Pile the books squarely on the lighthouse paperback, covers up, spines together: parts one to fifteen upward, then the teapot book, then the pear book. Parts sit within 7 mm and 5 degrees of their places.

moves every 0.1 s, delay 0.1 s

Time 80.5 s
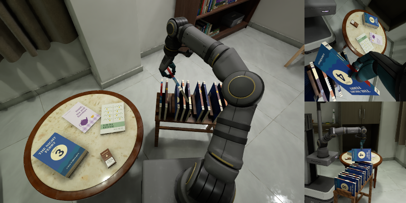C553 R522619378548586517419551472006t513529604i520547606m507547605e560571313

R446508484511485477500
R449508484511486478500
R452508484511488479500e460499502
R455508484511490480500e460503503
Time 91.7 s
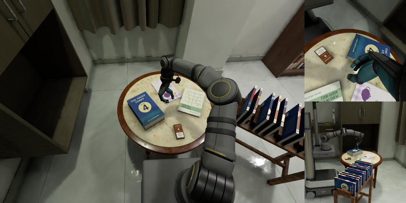C553 R530658374550585486415546476019t513524604i520555605m505554605e564589321

R550488511503517520500
R551486510505517520500
R552485510507517519500e539508475
R554483508510518518500e540508471
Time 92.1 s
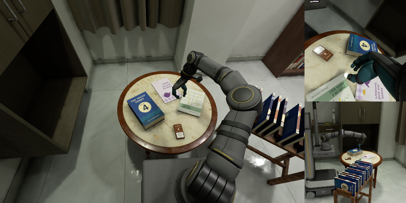C553 R546655378525595482403524496019t513524604i520555605m505554605e578590314

R556481507511518518500
R559480506513518517500
R558479506513518516500
R549483505511516513500
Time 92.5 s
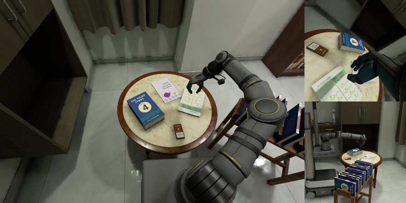C553 R564648381501600493402502519019t513524604i520555605m505554605e590593303

R537487503508512509500
R521493502505507505500
hold
hold
